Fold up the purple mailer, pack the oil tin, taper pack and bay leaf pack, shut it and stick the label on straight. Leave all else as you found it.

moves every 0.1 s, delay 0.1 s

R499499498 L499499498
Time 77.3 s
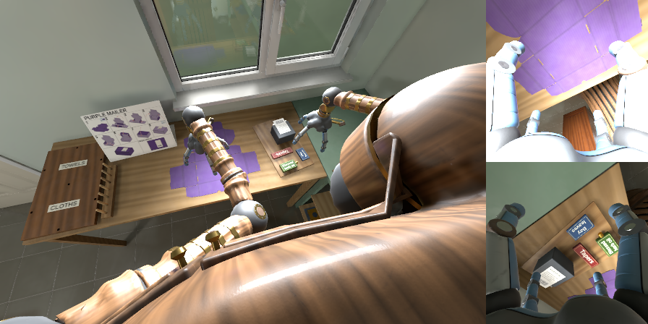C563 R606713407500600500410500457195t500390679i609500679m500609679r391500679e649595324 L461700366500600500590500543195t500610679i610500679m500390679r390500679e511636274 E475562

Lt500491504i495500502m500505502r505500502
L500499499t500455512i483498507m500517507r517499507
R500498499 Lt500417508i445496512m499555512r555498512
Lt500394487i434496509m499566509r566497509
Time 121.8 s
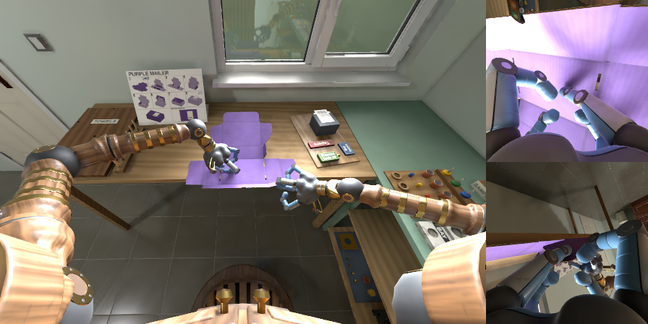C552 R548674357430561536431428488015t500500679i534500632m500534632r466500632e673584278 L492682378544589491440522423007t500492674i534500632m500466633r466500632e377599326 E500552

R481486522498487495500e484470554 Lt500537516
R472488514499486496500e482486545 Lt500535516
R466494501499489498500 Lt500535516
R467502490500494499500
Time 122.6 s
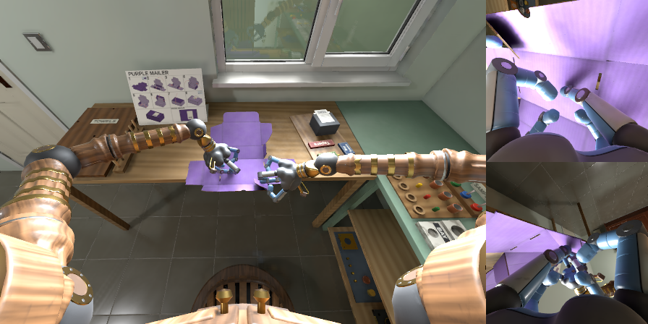C552 R527673357428567518431433473015t500500679i534500632m500534632r466500632e662581303 L492682378544589491440522423008t500494674i534500632m500466633r466500632e377599326 E500552

R494506493
R498499499
R500489505
R502479512t500501499
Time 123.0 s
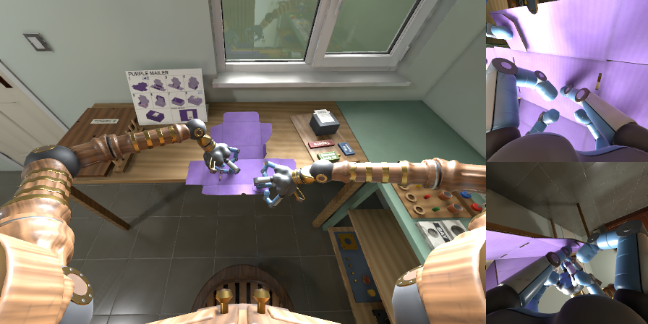C552 R525674355428567518431432474014t500501678i534500632m500534632r466500632e662582303 L492682378544589491440522423008t500494674i534500632m500466633r466500632e377599326 E500552

R503467520
R503463522t500499500e496461512
R502470518t500498501e498475506
R501481511t500498501e501491500
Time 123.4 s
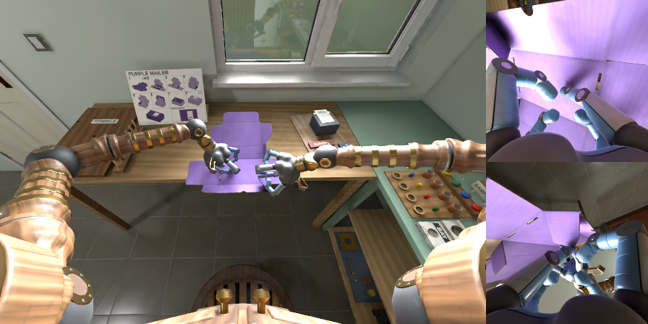C552 R527661363428567518431433474013t500501678i534500632m500534632r466500632e661567307 L492682378544589491440522423009t500494674i534500632m500466633r466500632e377599326 E500552

R501491505e501498499
Re501502499 Lt500536516
hold
Lt500537516
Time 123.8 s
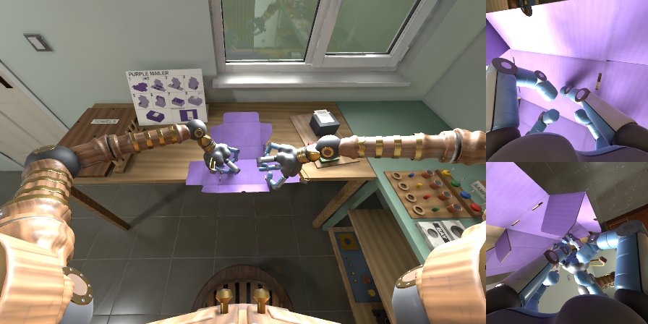C552 R528657366428567518431433474015t500500679i534500632m500534632r466500632e661567307 L492682378544589491440522423008t500493674i534500632m500466633r466500632e377599326 E500552

Lt500539516
hold
R498501500499501499500 L498511496499500502500t500540516
R497501502495505498500 L497504497t500541516
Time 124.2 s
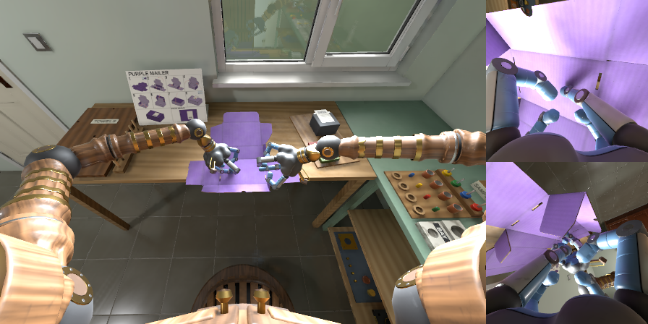C552 R528657366428567518431433474015t500500679i534500632m500534632r466500632e660566307 L492682378544589491440522423009t500494675i534500632m500466633r466500632e377599326 E500552

R496502504491510496500 L496496497500500503500e501491505
R496502505488514494500e489495515 L495490497501500503500t500535513e499488504
R494502505486516494500e494520509 L495486498501500502500t500531510e498489502
R495503507484518493500e490522512 L492484500503502501500t500520506e495489499
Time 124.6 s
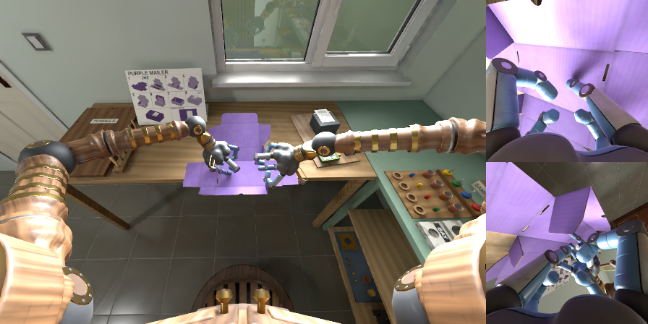C552 R527658367435574518424435496015t500500679i534500632m500534632r466500632e657565312 L491677378542591493439522424037t500522687i534500632m500466633r466500632e376593326 E500552

R495505508482521491500e480508524 L486485504506507499500t500502501
R493505509480523490500e474495531 L476487507510513497500t500476493
R492505510480523490500e470491534 L467489510514519494500t500472492
R493505511480523491500e468491532 L461489514516523492500t500479492
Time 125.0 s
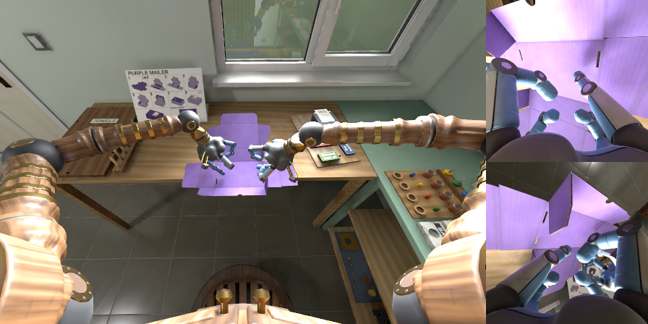C552 R525661371451586513423450539015t500500679i534500632m500534632r466500632e647565323 L483670381544590498430532437035t500520687i534500632m500466633r466500632e367591319 E500552

R493506510479523491500e466491531 L461492516516524493500t500486494m501500500
R494506510480522491500 L463496520517524494500
R495507509484519492500 L465503527517524494500t500495498e499533484
R496512508488514494500 L467508532516523495500t500498499e508535492
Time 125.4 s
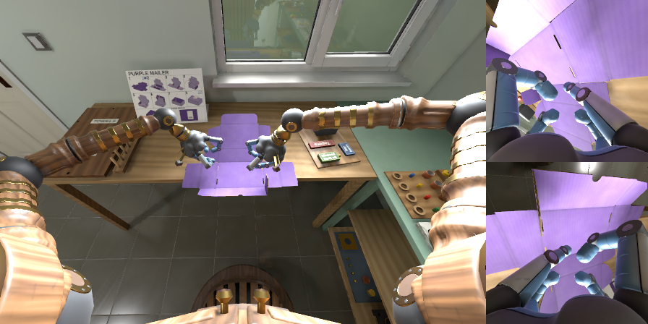C552 R523664376466594500438478575015t500500679i534500632m500534632r466500632e635562334 L467668390553585502418552477016t500501680i534500632m500466633r466500632e362600308 E500552

R496522508492508497500 L471512533515522497500
R497529507496504498500 L476515533514520498500
R497531504e487519508 L486519530510515497500
R498526501 L495520525506509497500
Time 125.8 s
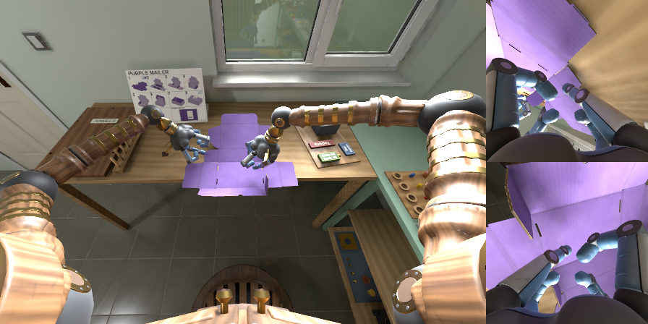C552 R521675379470595493447490584015t500500679i534500632m500534632r466500632e628569339 L454673405559580501420559515015t500500679i534500632m500466633r466500632e368608311 E500552

R501519497 L500517519504506499500
R503513495 L502512512502503500500
R504514495t500496502 L503506505
R503514496t500493504 Le504498504
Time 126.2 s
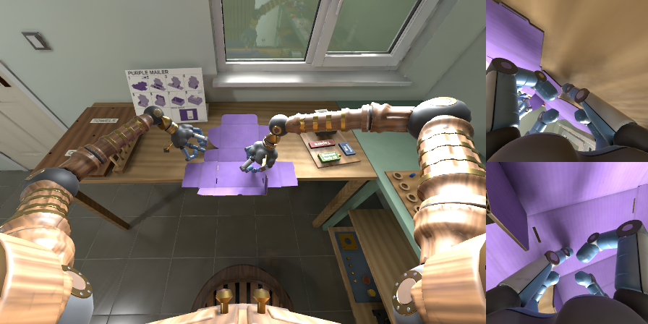C552 R521681378470595493446489584008t500507674i534500632m500534632r466500632e628572339 L454680412562579499424560524015t500500679i534500632m500466633r466500632e374611316 E500552

R502513499500500500500
Rt500486509 L500500501501500500500
Rt500484510
Rt500483511
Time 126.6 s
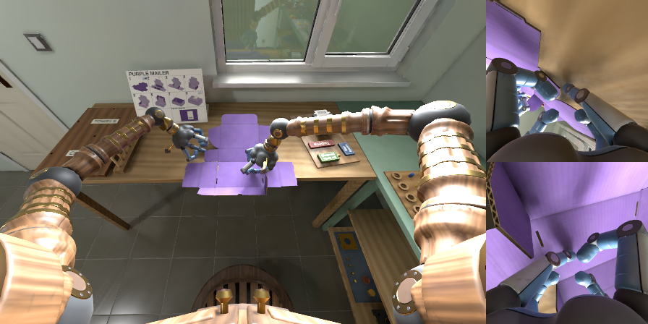C552 R521682378469595494446488583003t500512671i534500632m500534632r466500632e628573339 L454681413562579500424560525015t500500679i534500632m500466633r466500632e374611316 E500552

Rt500484510 L501500500
Rt500482510
Rt500480511
Rt500478512
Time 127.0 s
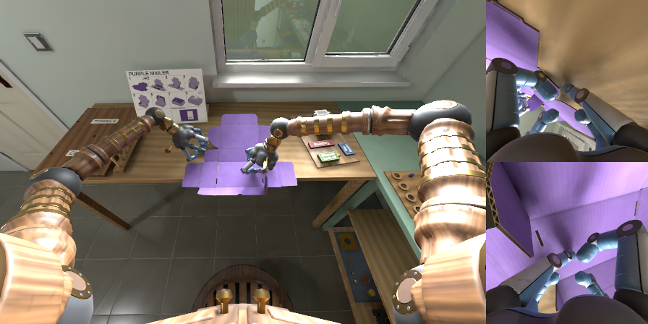C552 R521682378469595494446487583004t500511672i534500632m500534632r466500632e628573339 L454681413562579500424560525015t500500679i534500632m500466633r466500632e374611317 E500552

Rt500477512 L501499501
Rt500476512 L502500502
Rt500475513 L502500501
Rt500472514
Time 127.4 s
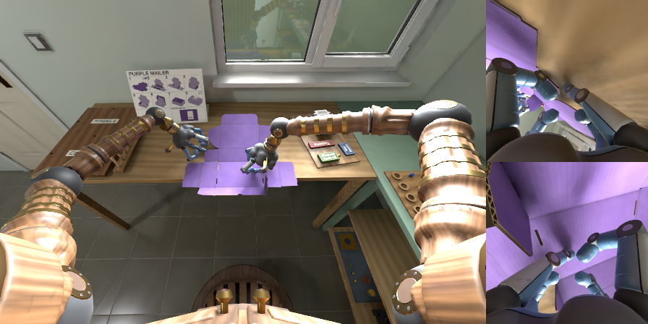C552 R521682379469595495446487583006t500509673i534500632m500534632r466500632e628573339 L454681414562579500424560525015t500500679i534500632m500466633r466500632e375611317 E500552

hold
Rt500467514 L501499499499500500500
Rt500466515 L508500496496502499500
Rt500468514 L516500492492504498500
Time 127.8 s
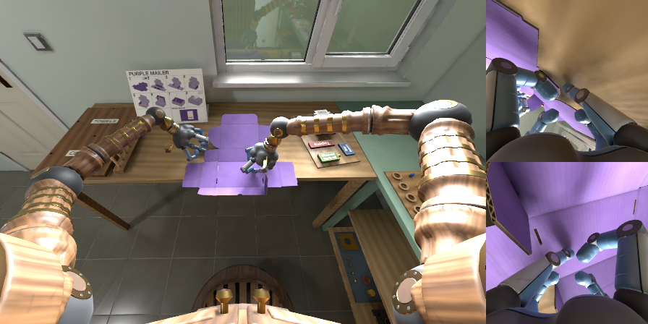C552 R521681379469595495446487583008t500507674i534500632m500534632r466500632e628573339 L455681413562579499424560524015t500500679i534500632m500466633r466500632e375611317 E500552

Rt500467515 L518498489491502498500
Rt500466515 L516494488493499498500e504499505
Rt500466515 L512485483497493498500e486500487
Rt500466515 L508477478502487498500r499500501e471502469
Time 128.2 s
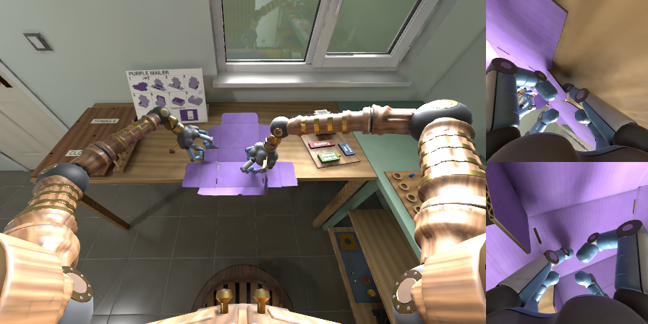C552 R521681379469595495446487583009t500506675i534500632m500534632r466500632e628573339 L462679408564576490426565517015t500500679i534500632m500466633r466500631e378611320 E500552

L511477475507484501500
Rt500465515 L518482475509485504500
Rt500463515 L527490479510488506500t500498499
Rt500462515 L534498485510491507500t500498498
